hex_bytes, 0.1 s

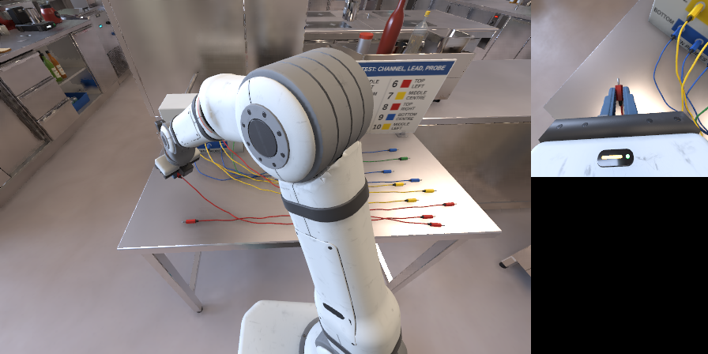R -278 479 485, -39 86 33, 66 1 75, 12. Base. Head 3 46. Camera 591, 0 72 70, 100 0 0

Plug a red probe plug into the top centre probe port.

8748A37E67897FB8D1FF4800800800800800
